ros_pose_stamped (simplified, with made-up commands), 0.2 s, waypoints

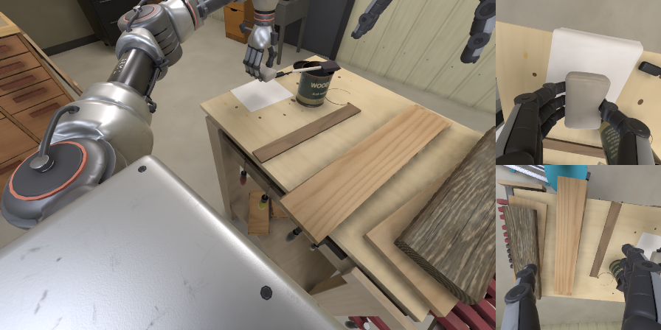R 522 86 340, 0 0 -100, 0 100 0, 126, tips 0 -75 145, 23 74 147, 0 74 147, -23 74 147. L 653 472 99, -1 0 -100, 100 -9 -1, 42, tips 0 36 146, 23 -23 147, 0 -23 147, -23 -24 147. Base. Camera 106 50 461, 45 40 -80, 66 -75 0
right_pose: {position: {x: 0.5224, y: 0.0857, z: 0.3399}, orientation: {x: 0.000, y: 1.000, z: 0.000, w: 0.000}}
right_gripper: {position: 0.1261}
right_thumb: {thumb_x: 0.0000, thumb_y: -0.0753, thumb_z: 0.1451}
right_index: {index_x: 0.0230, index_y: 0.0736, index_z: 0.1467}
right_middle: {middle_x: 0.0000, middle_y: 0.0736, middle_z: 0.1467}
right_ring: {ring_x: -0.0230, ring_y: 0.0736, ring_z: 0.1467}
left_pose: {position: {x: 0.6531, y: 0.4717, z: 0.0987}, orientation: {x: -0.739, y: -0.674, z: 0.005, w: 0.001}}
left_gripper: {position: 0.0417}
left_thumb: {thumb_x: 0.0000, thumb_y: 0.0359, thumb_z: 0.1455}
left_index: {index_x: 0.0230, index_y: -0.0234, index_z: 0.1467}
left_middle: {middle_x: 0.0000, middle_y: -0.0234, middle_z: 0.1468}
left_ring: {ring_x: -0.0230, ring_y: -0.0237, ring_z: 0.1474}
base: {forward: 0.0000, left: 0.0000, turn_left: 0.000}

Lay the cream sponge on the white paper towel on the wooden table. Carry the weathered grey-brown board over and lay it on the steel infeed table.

right_pose: {position: {x: 0.5222, y: 0.0854, z: 0.3401}, orientation: {x: 0.000, y: 1.000, z: 0.000, w: 0.000}}
left_pose: {position: {x: 0.6755, y: 0.4787, z: 0.0363}, orientation: {x: -0.734, y: -0.679, z: -0.001, w: 0.000}}
left_gripper: {position: 0.0268}
left_thumb: {thumb_x: 0.0000, thumb_y: 0.0315, thumb_z: 0.1451}
left_index: {index_x: 0.0230, index_y: -0.0212, index_z: 0.1461}
left_middle: {middle_x: 0.0000, middle_y: -0.0212, middle_z: 0.1462}
left_ring: {ring_x: -0.0230, ring_y: -0.0214, ring_z: 0.1470}
base: {forward: -0.0003, left: -0.0008, turn_left: 0.000}
